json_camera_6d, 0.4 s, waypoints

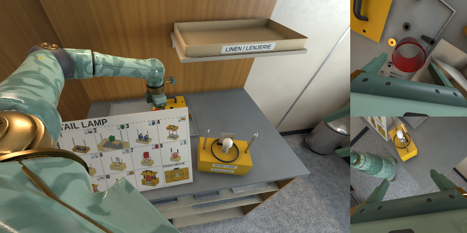R 427 46 412, -47 47 75, 36 -67 65, 110. L -77 -20 706, -1 70 71, 41 65 -64, 110. Base. Head 39 46. Camera 618, 0 -69 -72
{"right": {"position": [0.427, 0.046, 0.412], "rotation": [-0.809, -0.571, -0.142, 0.359, -0.670, 0.650], "gripper": 0.110}, "left": {"position": [-0.077, -0.020, 0.706], "rotation": [0.912, -0.290, 0.291, 0.411, 0.653, -0.636], "gripper": 0.110}, "base": [0.000, 0.000, 0.000], "head": [0.680, 0.802]}

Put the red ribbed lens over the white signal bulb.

{"right": {"position": [0.427, 0.046, 0.412], "rotation": [-0.809, -0.571, -0.142, 0.359, -0.670, 0.650], "gripper": 0.110}, "left": {"position": [-0.076, 0.024, 0.749], "rotation": [0.912, -0.292, 0.288, 0.411, 0.658, -0.631], "gripper": 0.110}, "base": [0.000, 0.000, 0.000], "head": [0.678, 0.802]}
